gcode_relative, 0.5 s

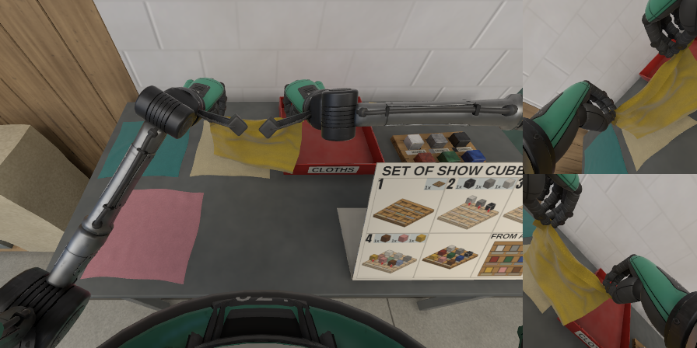R 517 -75 235, 37 -1 -93, 90 26 35, 0, tips 15 49 121, 22 54 125, 4 54 125, -12 50 122, -28 52 109. L 517 101 239, 36 2 -93, -90 24 -35, 0, tips 15 -44 122, 21 -56 125, 5 -53 124, -12 -51 122, -27 -53 109. Base. Head 0 54. Camera 79 0 622, 58 0 -82, 0 -100 0

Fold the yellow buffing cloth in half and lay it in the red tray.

T1 G91 G1 X42.5 Y0.3 Z38.3 A0.0 B-4.7 C0.0 S0.0
T2 G91 G1 X42.9 Y0.4 Z39.2 A0.1 B-4.9 C-0.1 S0.0
